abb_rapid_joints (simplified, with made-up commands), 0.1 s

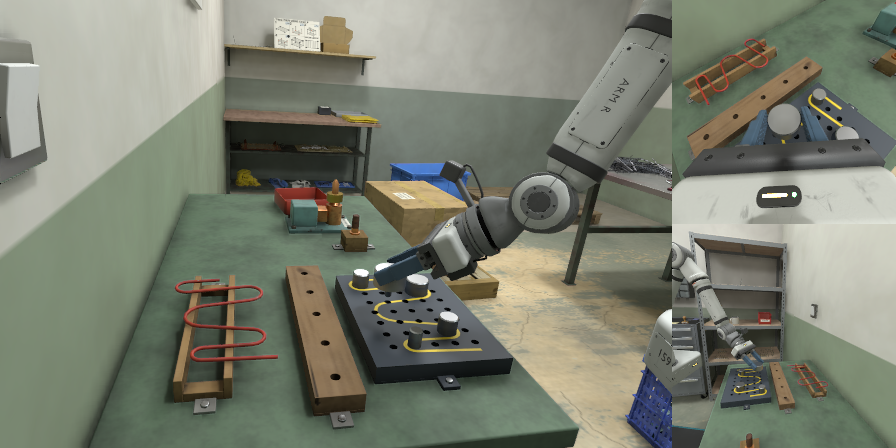R joints -6 22 134 -141 33 -18, 597 -18 103, 76 -26 -59, -33 -95 0, 48. Torso joints 491. Camera 633 582 371, 8 -94 -33, -99 -11 7
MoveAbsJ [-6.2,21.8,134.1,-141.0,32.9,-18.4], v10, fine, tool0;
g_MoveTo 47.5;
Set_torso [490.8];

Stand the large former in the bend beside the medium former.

MoveAbsJ [-4.5,22.8,136.4,-146.0,35.2,-14.2], v200, fine, tool0;
g_MoveTo 37.7;
